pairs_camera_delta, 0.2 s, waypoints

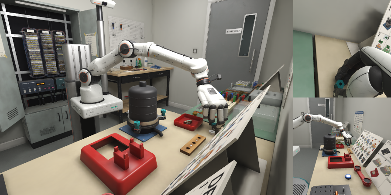R 330 129 737, 6 95 31, 20 29 -94, 19, tips 21 43 177, 34 84 179, 9 83 178, -14 57 94, -30 56 85. Base. Camera 361, 1 -96 -29

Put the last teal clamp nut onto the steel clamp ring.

position x=+0 y=+0 z=+0 grip=-16 thumb thumb_x=+1 thumb_y=+11 thumb_z=-3 index index_x=-1 index_y=-5 index_z=-2 middle middle_x=+0 middle_y=-3 middle_z=-2 ring ring_x=+0 ring_y=+1 ring_z=-3 little little_x=+1 little_y=+0 little_z=-3
